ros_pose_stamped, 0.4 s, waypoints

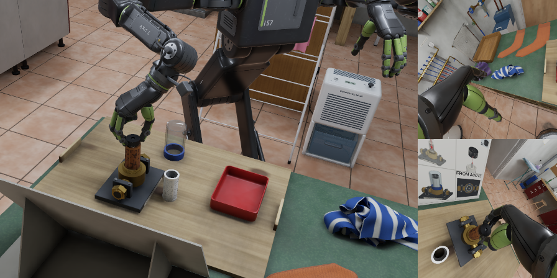R 398 -577 165, 2 2 -100, -7 -100 -2, 24, tips 16 28 124, 23 69 125, 5 67 125, -10 41 58, -21 41 53. L 504 -12 364, 0 0 -100, -100 0 0, 96, tips 15 12 123, 21 -106 124, 4 -106 125, -13 -107 122, -28 -104 102. Base. Camera 1205 -846 777, -71 41 -57, 42 90 12
right_pose: {position: {x: 0.3984, y: -0.5766, z: 0.1651}, orientation: {x: -0.999, y: 0.037, z: -0.007, w: 0.010}}
right_gripper: {position: 0.0244}
right_thumb: {thumb_x: 0.0161, thumb_y: 0.0284, thumb_z: 0.1237}
right_index: {index_x: 0.0233, index_y: 0.0689, index_z: 0.1249}
right_middle: {middle_x: 0.0051, middle_y: 0.0666, middle_z: 0.1247}
right_ring: {ring_x: -0.0097, ring_y: 0.0408, ring_z: 0.0579}
right_little: {little_x: -0.0215, little_y: 0.0407, little_z: 0.0526}
left_pose: {position: {x: 0.5044, y: -0.0120, z: 0.3636}, orientation: {x: 0.707, y: -0.707, z: -0.002, w: 0.000}}
left_gripper: {position: 0.0960}
left_thumb: {thumb_x: 0.0150, thumb_y: 0.0120, thumb_z: 0.1231}
left_index: {index_x: 0.0211, index_y: -0.1056, index_z: 0.1242}
left_middle: {middle_x: 0.0040, middle_y: -0.1062, middle_z: 0.1253}
left_ring: {ring_x: -0.0126, ring_y: -0.1069, ring_z: 0.1215}
left_little: {little_x: -0.0281, little_y: -0.1044, little_z: 0.1022}
base: {forward: 0.0000, left: 0.0000, turn_left: 0.000}

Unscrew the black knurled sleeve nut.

right_pose: {position: {x: 0.3986, y: -0.5729, z: 0.1668}, orientation: {x: -0.919, y: -0.394, z: -0.016, w: 0.009}}
right_gripper: {position: 0.0095}
right_thumb: {thumb_x: 0.0169, thumb_y: 0.0474, thumb_z: 0.1177}
right_index: {index_x: 0.0218, index_y: 0.0573, index_z: 0.1218}
right_middle: {middle_x: 0.0053, middle_y: 0.0570, middle_z: 0.1213}
right_ring: {ring_x: -0.0106, ring_y: 0.0419, ring_z: 0.0564}
right_little: {little_x: -0.0214, little_y: 0.0416, little_z: 0.0509}
left_pose: {position: {x: 0.5048, y: -0.0119, z: 0.3635}, orientation: {x: 0.707, y: -0.707, z: -0.002, w: 0.000}}
base: {forward: 0.0000, left: 0.0001, turn_left: 0.001}
